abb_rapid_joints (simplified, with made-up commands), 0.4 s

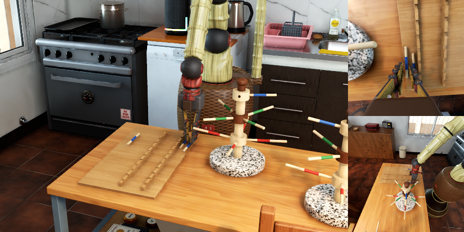R joints 3 8 43 98 0 31 7, 516 -22 49, 1 0 -100, -16 -99 0, 17. Torso joints 177. Base. Camera 2093 286 795, -90 -21 -38, -23 97 0
MoveAbsJ [2.5,7.6,43.2,97.7,-0.3,30.9,6.9], v10, fine, tool0;
g_MoveTo 16.8;
Set_torso [177.0];
Set_base [0.0,0.0,0.0];

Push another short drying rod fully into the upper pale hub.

MoveAbsJ [2.6,8.3,43.5,97.3,-0.5,30.4,7.0], v20, fine, tool0;
